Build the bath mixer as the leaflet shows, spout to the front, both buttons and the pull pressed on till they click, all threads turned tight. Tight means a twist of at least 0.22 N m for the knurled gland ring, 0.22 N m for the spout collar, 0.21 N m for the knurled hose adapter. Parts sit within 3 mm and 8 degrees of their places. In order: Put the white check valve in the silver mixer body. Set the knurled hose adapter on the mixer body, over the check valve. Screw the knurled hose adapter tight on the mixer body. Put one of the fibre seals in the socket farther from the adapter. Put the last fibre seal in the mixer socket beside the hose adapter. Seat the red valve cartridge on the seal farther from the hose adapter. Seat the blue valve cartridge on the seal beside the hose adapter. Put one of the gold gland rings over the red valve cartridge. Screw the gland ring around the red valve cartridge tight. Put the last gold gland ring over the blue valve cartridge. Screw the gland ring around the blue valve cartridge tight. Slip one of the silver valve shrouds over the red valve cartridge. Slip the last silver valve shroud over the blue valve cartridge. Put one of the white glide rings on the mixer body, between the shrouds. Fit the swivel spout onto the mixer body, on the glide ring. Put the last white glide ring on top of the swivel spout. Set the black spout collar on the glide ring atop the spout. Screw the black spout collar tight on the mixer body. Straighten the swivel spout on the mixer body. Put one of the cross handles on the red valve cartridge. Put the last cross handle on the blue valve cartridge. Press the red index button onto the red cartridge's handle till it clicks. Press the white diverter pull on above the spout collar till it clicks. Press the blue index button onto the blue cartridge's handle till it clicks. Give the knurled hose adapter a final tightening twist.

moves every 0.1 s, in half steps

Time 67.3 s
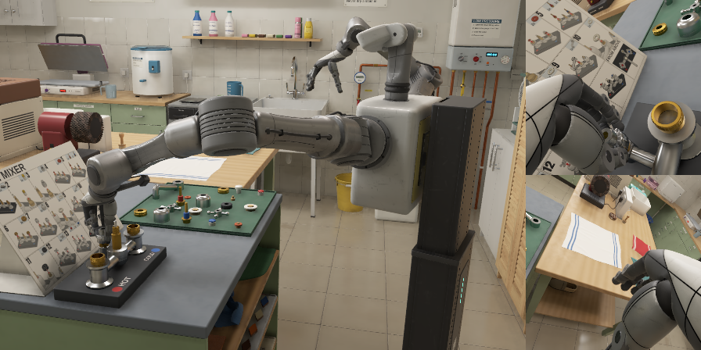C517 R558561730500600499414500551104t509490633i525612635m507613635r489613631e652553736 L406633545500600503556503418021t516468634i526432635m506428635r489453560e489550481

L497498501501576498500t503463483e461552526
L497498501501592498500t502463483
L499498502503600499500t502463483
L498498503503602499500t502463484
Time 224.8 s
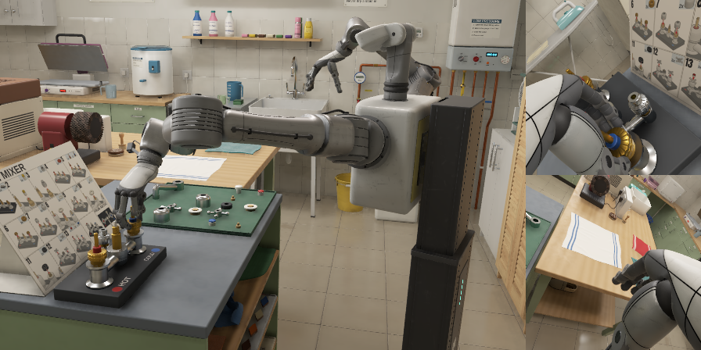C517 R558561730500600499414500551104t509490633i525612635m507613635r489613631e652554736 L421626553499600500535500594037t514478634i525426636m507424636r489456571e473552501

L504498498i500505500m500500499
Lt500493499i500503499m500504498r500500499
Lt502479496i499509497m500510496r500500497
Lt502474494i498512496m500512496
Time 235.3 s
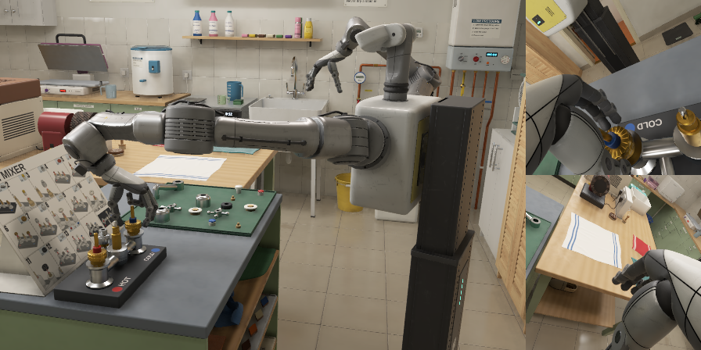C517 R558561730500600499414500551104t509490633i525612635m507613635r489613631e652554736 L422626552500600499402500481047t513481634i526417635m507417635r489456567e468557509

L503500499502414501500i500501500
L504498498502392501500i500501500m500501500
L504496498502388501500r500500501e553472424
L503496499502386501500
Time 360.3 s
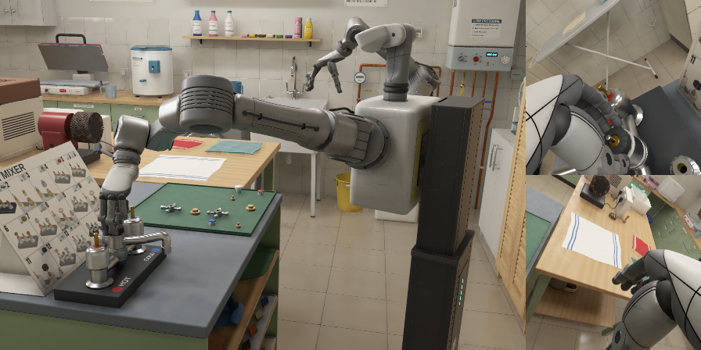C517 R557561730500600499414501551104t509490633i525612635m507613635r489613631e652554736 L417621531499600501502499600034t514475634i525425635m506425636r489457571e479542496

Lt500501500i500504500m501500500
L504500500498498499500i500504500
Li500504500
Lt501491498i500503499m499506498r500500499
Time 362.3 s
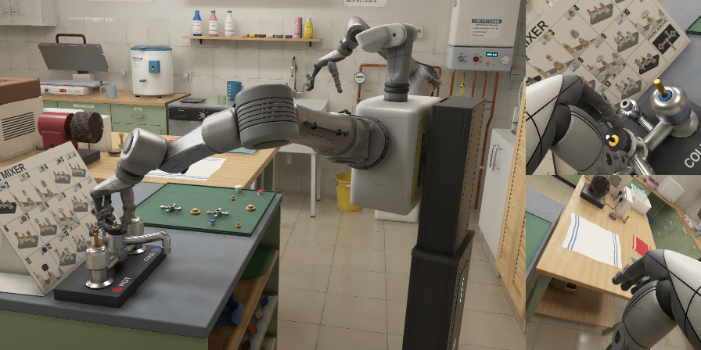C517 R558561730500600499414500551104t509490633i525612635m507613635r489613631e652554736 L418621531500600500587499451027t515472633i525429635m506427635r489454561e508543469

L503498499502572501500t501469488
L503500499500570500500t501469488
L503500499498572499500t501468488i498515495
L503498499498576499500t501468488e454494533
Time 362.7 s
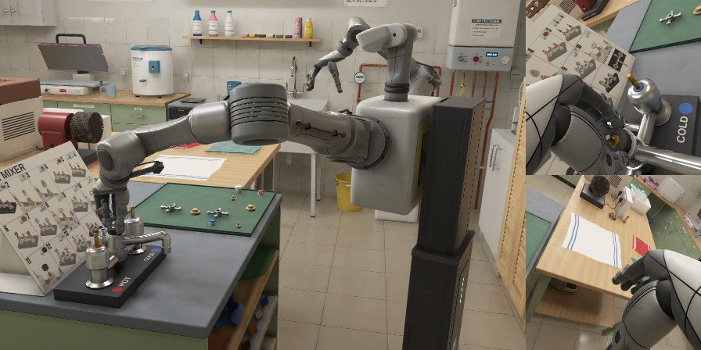C517 R558561730500600499414500551104t509490633i525612635m507613635r489613631e652554736 L418621531500600500551500414027t515472633i525429635m506428635r489454561e504542471

L503498499499582497500t501468488
L503498499499594497500t501468488
L503498499498606499500t501468488
L503498499498610499500t500468488
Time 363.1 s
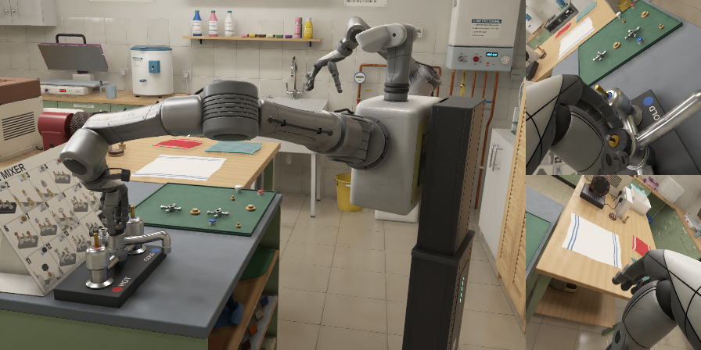C517 R558561730500600500414500551104t509490633i525612635m507613635r489613631e652554736 L418621531499600500482500402027t515472633i525429635m506428635r489454561e491543482

L503498499499610497500t500468488
L503498499498610499500t500468488e422520586
L503498499497612498500t500468488
L503498499496612500500t500468488
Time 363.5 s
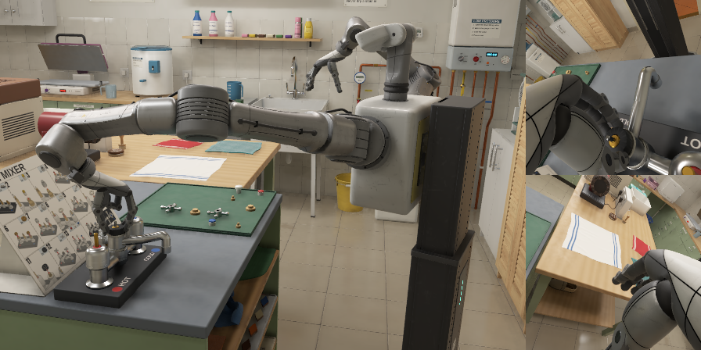C517 R557561730500600500414500551104t509490633i525612635m507613635r489613631e652554736 L418621530499600501416500445027t515472633i525429635m506428635r489454561e476547498

L503498499497598498500t499480494i499509497m500510496e459514564
L503498499497562498500t500496500i500501500m500502500
L504498500496530500500t500500499i500499500m500499500
L504498500496512500500t500500499
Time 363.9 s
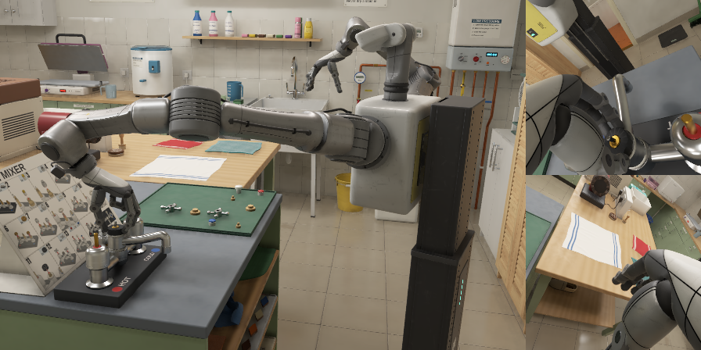C517 R558561730500600499414500551104t509490633i525612635m507613635r489613631e652554736 L418621530500600501402500482031t514475634i525428635m506427635r489454561e471548505

L503498499t500499500i500499500m500499500
Lt500499500i500498500m500498500
Lt500502500i500495500m500495500
Lt499505500i500492500m500494500r500502504
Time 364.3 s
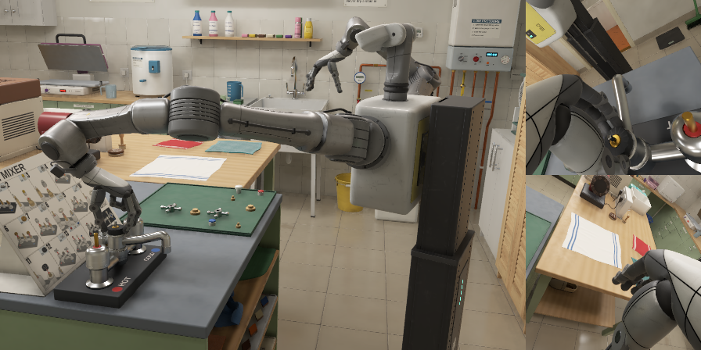C517 R558561730500600499414500551104t509490633i525612635m507613635r489613631e652554736 L418621531500600500401500483037t514477634i526424635m506423635r489454561e471549506

Li500495500r500501506
L504498498500472500500t500502500m501498500r500501506
L504498498500430500500t500499500m501500500r500501506
L504498498500402500500r500502505e531488453
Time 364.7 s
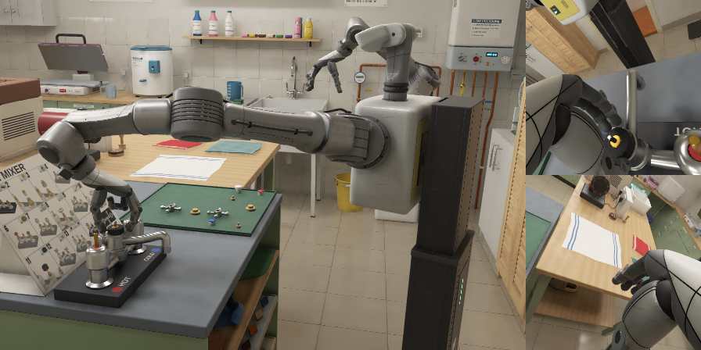C517 R558561730500600499414501551104t509490633i525612635m507613635r489613631e652554736 L418621531500600500412500452042t514479634i526421635m507420635r489456569e473548503

L504498498500394500500r500501503
L505496499500392500500
L504496500502392501500
L503496499502392501500
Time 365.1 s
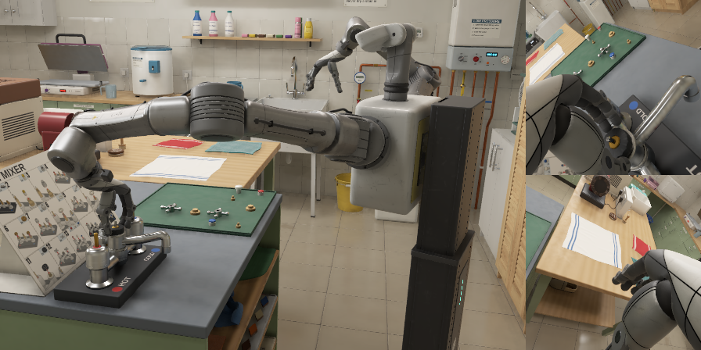C517 R558561730500600499414501551104t509490633i525612635m507613635r489613631e652554736 L418621531501600499473499404042t514478634i526421635m507420635r489457571e485545488

L503498499502392501500
L503498499501398503500
L502498501501406503500
L503498502501414503500
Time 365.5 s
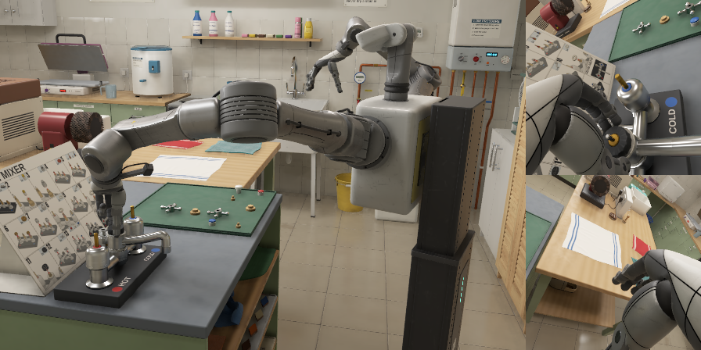C517 R558561730500600499414501551104t509490633i525612635m507613635r489613631e652554736 L418621531502600498544498410042t514478634i526421635m507420635r489457571e500542475

L503496502502420504500
L503496502502426504500
L502498504501428503500
L502498504501428503500
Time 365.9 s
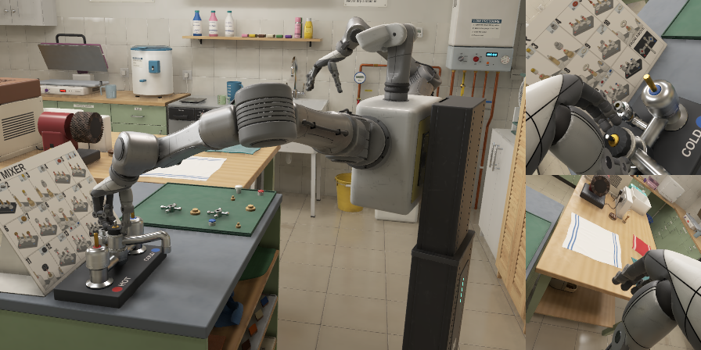C517 R558561730500600499414500551104t509490633i525612635m507613635r489613631e652554736 L418621531501600499584498447042t514478634i526421635m507420635r489457571e507542469

L501498503502426504500
L499498502501420503500
L499498502500408500500
L497498501499396502500e446500535
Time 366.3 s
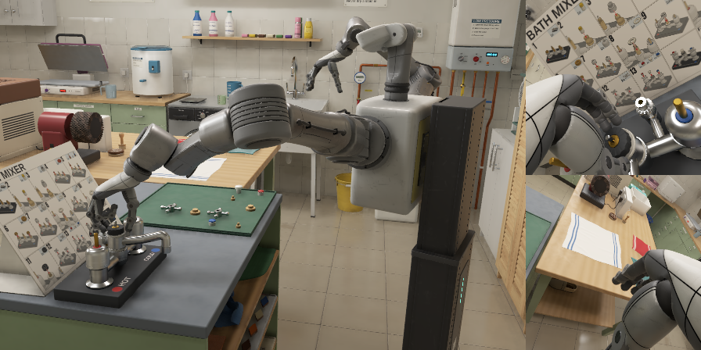C517 R558561730500600499414500551104t509490633i525612635m507613635r489613631e652554736 L418621532501600501600499508042t514478634i526421635m507420635r489457571e505543471

L500500500499392502500
L498496499499394502500t500498500i500502500m500503500
L501500498498394499500t501496500i500504500m500505500e423494570
L501498498498408499500m500505500
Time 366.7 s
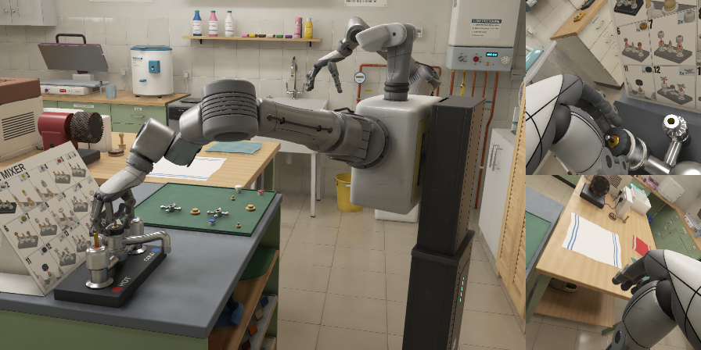C517 R558561730500600499414500551104t509490633i525612635m507613635r489613631e652554736 L417621531499600502572499570038t514477634i526422635m507423635r489457571e491543482

L503496499497444498500t500497500i500504500m500505500
L504498500497474498500t500497501i500503501m500505500
Li500503501m500500499
Lt501496500i500504500m500500499
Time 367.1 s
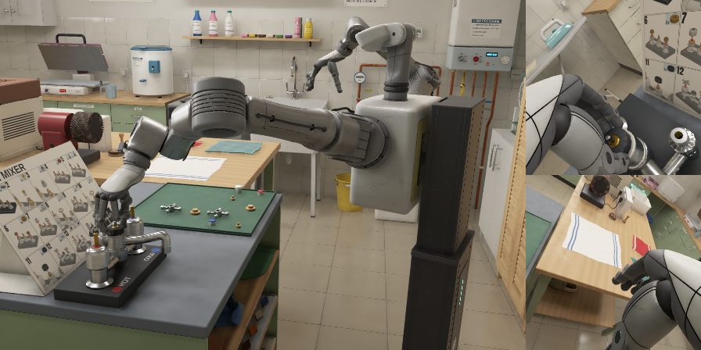C517 R558561730500600499414500551104t509490633i525612635m507613635r489613631e652554736 L417621531499600500550500587032t515473635i526427636m507424636r489457571e485542488

L503500499t500499500i500507500
Lt501490498i499506499m499506499
L503500499501516498500t502478494i498511497m499512497r500500497
L503500499501554498500t503470490i498514495m499515495
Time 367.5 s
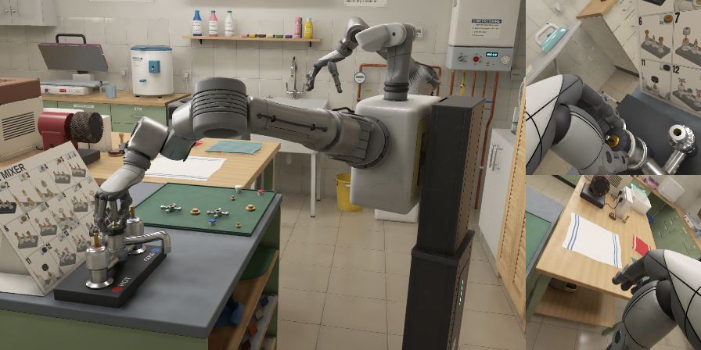C517 R558561730500600499414501551104t509490633i525612635m507613635r489613631e652554736 L417621532500600500554500584028t515471634i525429636m506426635r489456570e486542487

L503500499502586501500t503468488i498516494m500516494r500500497
L505498499502598501500t504465486i498517494m500517493r500500497
L505498499502602501500t503466486r500500497
L503498499502602501500t503467487r500500497
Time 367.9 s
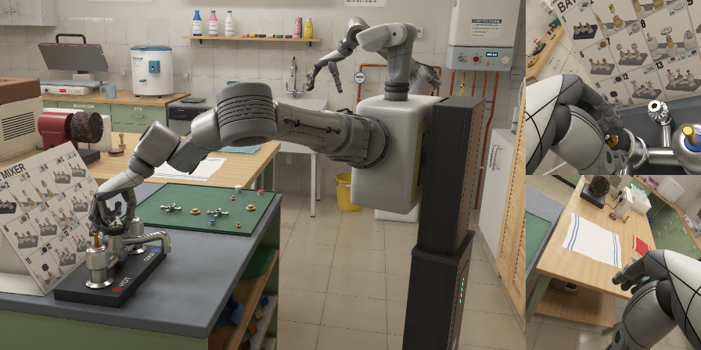C517 R558561730500600499414500551104t509490633i525612635m507613635r489613631e652554736 L418621532501600500597499523026t515470634i526430635m507426635r489456565e498543475

L503498499502600501500t503466487r500499497
L503498499502596501500t503466487r500499497
L503498499502590501500t503466486r500499497
L503498499502582501500t503466486r500499498
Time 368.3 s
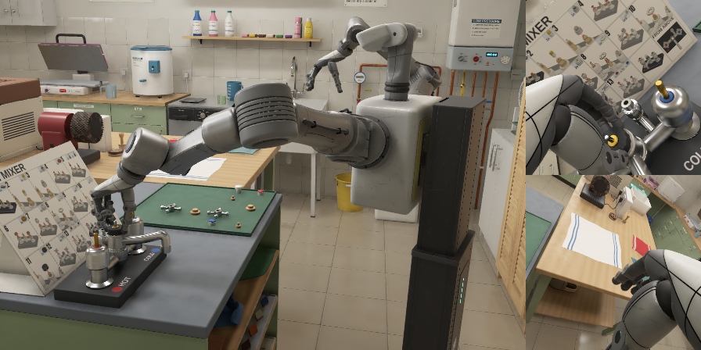C517 R558561730500600499414500551104t509490633i525612635m507613635r489613631e652554736 L418621532501600499590499455026t515471634i526430635m507426635r489455561e507543469

L501498498502574501500t503466487
L501500498500572500500t503466487r500498499
L501500498500574500500t503466487
L501500498500576500500t503466487
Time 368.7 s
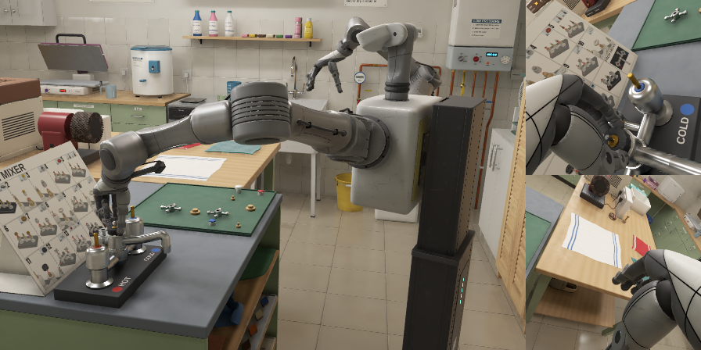C517 R558561730500600499414500551104t509490633i525612635m507613635r489613631e652554736 L419621531500600500554500416026t515471634i526430635m507426635r489453560e505542471

L501500498499582497500t503466487e445496541
L501498498499592497500t503466487
L502498501501600498500t503466487
L502498501501602498500t503466487
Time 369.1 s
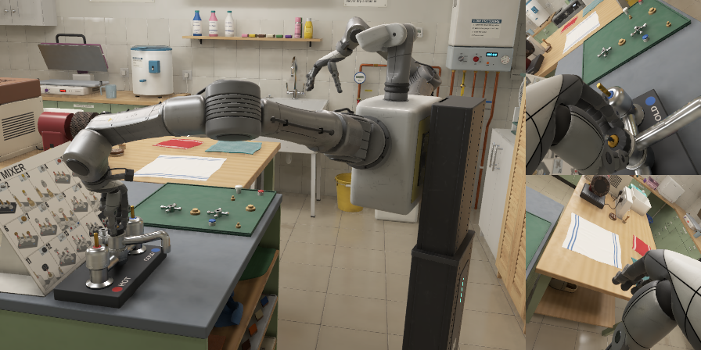C517 R558561730500600499414500551104t509490633i525612635m507613635r489613631e652554736 L419621531500600500489500401026t515471634i526430635m507427635r489453560e492542480

L502498501500592500500t503466487e424514571
L502498501498574499500t503466487
L502498504498556499500t503466487
L502498504498542499500t503466487
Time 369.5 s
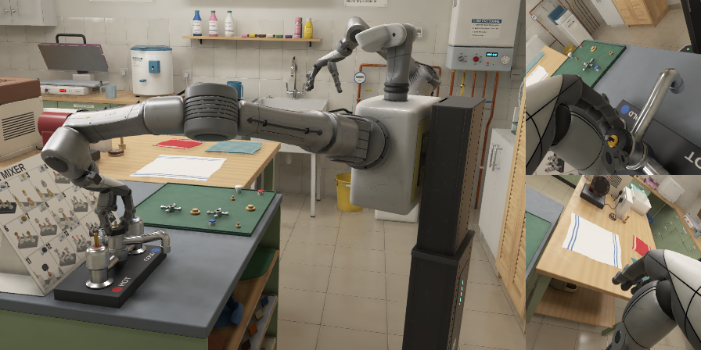C517 R557561730500600499414500551104t509490633i525612635m507613635r489613631e652554736 L418621530499600501445500416026t515471634i526430635m507427635r489453560e481545492

L502498504498526499500t503466487m499516494
L502498504497512498500t503466487
Lt503466487
L502498504498502499500t503466487
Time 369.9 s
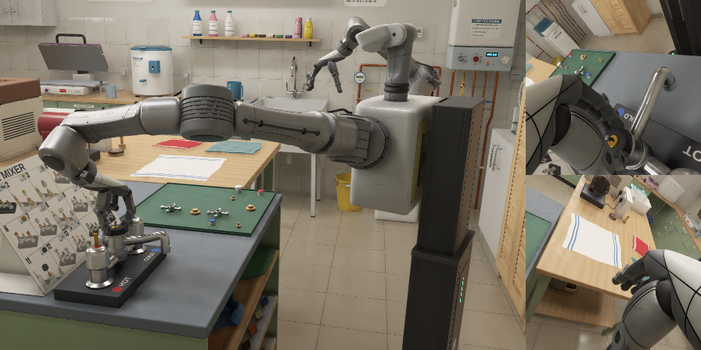C517 R558561730500600499414500551104t509490633i525612635m507613635r489613631e652554736 L418621530500600500436500423026t515471634i526430635m507427635r489453560e479546494

Lt503466487
L502498504500510500500t503466487
L502498504500524500500t503466487
L502498504498532499500t503466487
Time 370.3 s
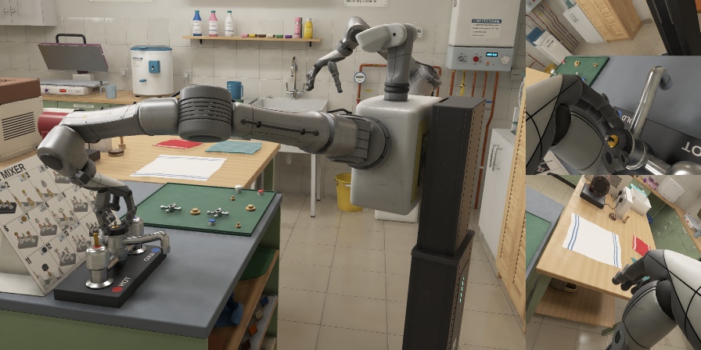C517 R558561730500600500414500551104t509490633i525612635m507613635r489613631e652554736 L418621530500600501428500430026t515471634i526430635m507427635r489453560e478547496

L502498504498530499500t503466487
L502498504498520499500t503466487
L504498505498510499500t503466487
Lt502466487
